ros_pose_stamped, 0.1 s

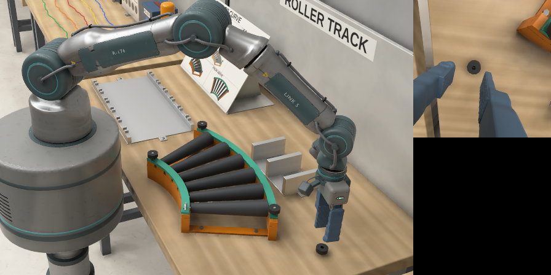R 398 -590 927, 0 0 -100, 47 89 0, 43. Base. Camera -534 -1235 1838, 56 65 -52, 77 -64 3
pose: {position: {x: 0.3983, y: -0.5902, z: 0.9266}, orientation: {x: -0.240, y: -0.971, z: -0.002, w: 0.001}}
gripper: {position: 0.0432}
base: {forward: 0.0000, left: 0.0000, turn_left: 0.000}

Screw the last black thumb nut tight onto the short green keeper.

pose: {position: {x: 0.3991, y: -0.5904, z: 0.8969}, orientation: {x: -0.235, y: -0.972, z: -0.001, w: -0.001}}
gripper: {position: 0.0430}
base: {forward: 0.0000, left: -0.0001, turn_left: 0.000}
